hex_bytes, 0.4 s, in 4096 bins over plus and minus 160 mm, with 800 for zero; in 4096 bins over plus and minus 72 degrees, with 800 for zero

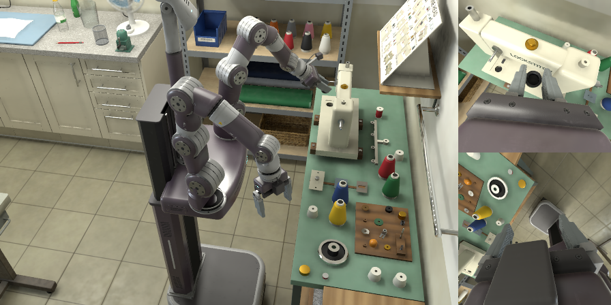R 96 1086 954, 12 99 -6, -83 7 -56, 94. L 368 1122 1642, 75 65 13, 9 10 -99, 33. Base. Camera 1418, -3 67 74, 100 4 0

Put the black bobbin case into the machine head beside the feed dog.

7FE7FB80080080080000057B504AD482C7B9768FFF800800800
